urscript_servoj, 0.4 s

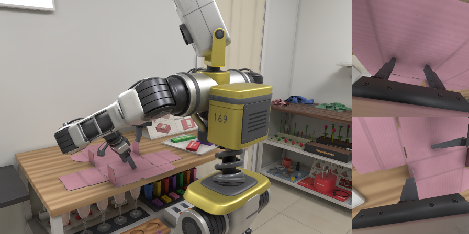R joints 92 12 -117 60 113 -61 46, 554 -63 77, 2 16 -99, 9 98 16, 0. L joints 57 31 -76 85 83 -65 -49, 454 54 18, -4 -45 -89, 100 -10 0, 75. Torso joints 430. Base. Camera -508 647 505, 72 -65 -24, -67 -74 1
servoj([1.6016, 0.2160, -2.0413, 1.0420, 1.9648, -1.0718, 0.8065]) # right
rq_move(255) # right
servoj([0.9976, 0.5466, -1.3267, 1.4837, 1.4456, -1.1379, -0.8607]) # left
rq_move(80) # left
set_torso([0.430])
set_base([0.000, 0.000, 0.0000])

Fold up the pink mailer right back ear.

servoj([1.4593, 0.2007, -1.9363, 0.9470, 2.0443, -0.9275, 0.6677]) # right
servoj([0.9791, 0.5325, -1.3404, 1.4526, 1.4281, -1.1175, -0.8723]) # left
set_torso([0.431])
set_base([0.000, 0.000, -0.0003])
